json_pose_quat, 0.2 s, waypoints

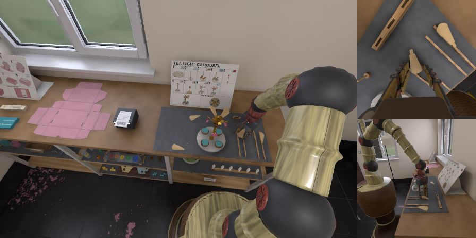R 523 -179 38, 0 0 -100, -78 -62 0, 46. Base. Camera 48 191 866, 57 1 -82, 2 -100 0
{"arm": {"position": [0.523, -0.179, 0.038], "rotation": [0.001, 0.901, -0.434, 0.002], "gripper": 0.046}, "base": [0.000, 0.000, 0.000]}

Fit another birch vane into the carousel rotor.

{"arm": {"position": [0.523, -0.178, 0.034], "rotation": [-0.001, 0.901, -0.435, 0.005], "gripper": 0.038}}
